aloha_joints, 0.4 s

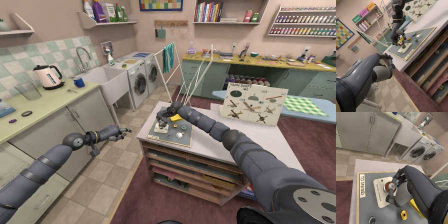R joints 53 29 -54 73 55 -57 13, 667 -139 59, -5 12 -99, 92 38 0, 9, tips 17 28 106, 18 61 108, 6 44 67, -9 40 60, -21 40 54. L joints 43 43 -52 95 80 -40 -25, 585 113 99, 20 -29 -94, -54 77 -35, 0, tips 33 -78 95, 29 -109 121, 6 -40 64, -9 -37 59, -22 -37 54. Torso joints 787. Base. Head -17 40. Camera 132 -25 629, 73 -23 -64, -29 -96 0
[0.759, 0.759, -0.913, 1.655, 1.389, -0.690, -0.438, 0.00, 0.033, -0.078, 0.095, 0.029, -0.109, 0.121, 0.006, -0.040, 0.064, -0.009, -0.037, 0.059, -0.022, -0.037, 0.054, 0.932, 0.500, -0.945, 1.271, 0.956, -0.987, 0.221, 0.09, 0.017, 0.028, 0.106, 0.018, 0.061, 0.108, 0.006, 0.044, 0.067, -0.009, 0.040, 0.060, -0.021, 0.040, 0.054, 0.787, 0.000, 0.000, 0.000, -0.298, 0.698]

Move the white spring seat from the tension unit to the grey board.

[0.758, 0.759, -0.913, 1.655, 1.389, -0.690, -0.437, 0.00, 0.033, -0.079, 0.095, 0.029, -0.110, 0.122, 0.006, -0.040, 0.064, -0.009, -0.037, 0.059, -0.022, -0.038, 0.054, 0.986, 0.527, -0.949, 1.328, 0.981, -1.052, 0.258, 0.06, 0.017, 0.029, 0.106, 0.018, 0.057, 0.106, 0.006, 0.045, 0.065, -0.010, 0.041, 0.058, -0.021, 0.041, 0.053, 0.787, 0.000, 0.000, 0.000, -0.296, 0.698]
